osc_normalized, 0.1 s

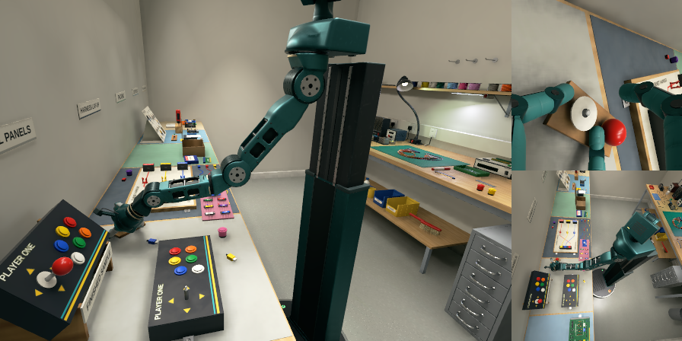R 627 -290 39, 22 -81 -55, -77 -49 42, 56, tips 0 -36 152, 31 18 153, -32 19 152. Base. Camera 639 679 553, -48 -81 -33, -87 50 4

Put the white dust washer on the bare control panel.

[0.000, 0.000, 0.000, 0.000, 0.000, 0.000, 0.24, 0.000, 0.000, 0.000, 0.000, 0.000, 0.000, 0.000, 0.000, 0.000, 0.000, 0.000, 0.000]
